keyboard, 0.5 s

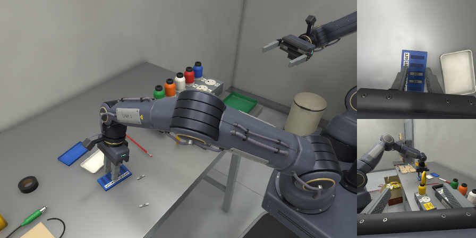R 353 379 840, -85 12 -52, -53 -7 84, 110. L -221 646 539, -19 97 -17, -68 0 74, 35. Camera 674, 0 62 78, 100 0 0

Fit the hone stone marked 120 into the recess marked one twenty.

L> a1 r25 w21 e13
